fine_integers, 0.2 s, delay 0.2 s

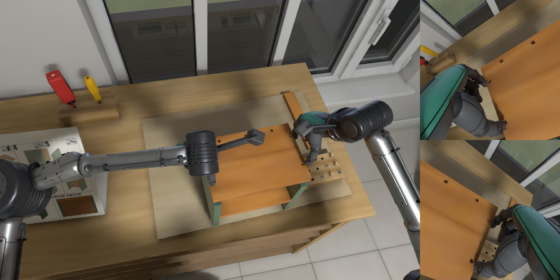R 511 -303 261, -20 3 -98, 96 22 -18, 45, tips 15 6 124, 15 88 126, 6 43 74, -10 40 66, -21 39 59. L 446 -72 259, -16 -12 -98, -93 -33 19, 46, tips 15 -7 125, 11 -93 125, 6 -43 72, -10 -41 64, -21 -39 58. Base. Camera 163 -87 880, 50 2 -87, 4 -100 1
51052,-30297,26064,-18518,-23127,1437,4510,1507,584,12440,1508,8839,12551,619,4349,7403,-967,3995,6624,-2087,3899,5948,44635,-7203,25865,24121,-16927,-861,4575,1505,-747,12454,1133,-9311,12460,618,-4332,7237,-1010,-4070,6433,-2135,-3890,5815,0,0,0

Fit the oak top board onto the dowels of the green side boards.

50640,-29515,25910,-17923,-23468,1386,4161,1502,591,12441,2507,8146,12616,620,4351,7414,-970,3996,6640,-2061,3900,5950,44439,-8127,25895,23678,-17395,-673,3108,1584,-773,12503,1563,-8656,12545,616,-4330,7284,-1017,-4085,6426,-2107,-3886,5798,5,-5,-2
